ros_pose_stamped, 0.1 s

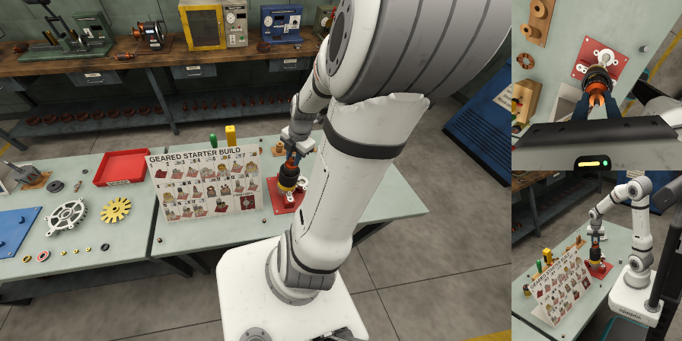R 398 -118 248, 0 0 -100, -91 -41 0, 27. Base. Head -15 53. Camera -4 131 782, 58 -15 -80, -26 -97 0
pose: {position: {x: 0.3976, y: -0.1180, z: 0.2478}, orientation: {x: 0.839, y: -0.544, z: 0.000, w: 0.002}}
gripper: {position: 0.0274}
base: {forward: 0.0000, left: 0.0000, turn_left: 0.000}
head: {pan: -0.261, tilt: 0.926}

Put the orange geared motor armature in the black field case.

pose: {position: {x: 0.3967, y: -0.1178, z: 0.2406}, orientation: {x: 0.839, y: -0.543, z: 0.000, w: 0.002}}
gripper: {position: 0.0000}
head: {pan: -0.259, tilt: 0.925}
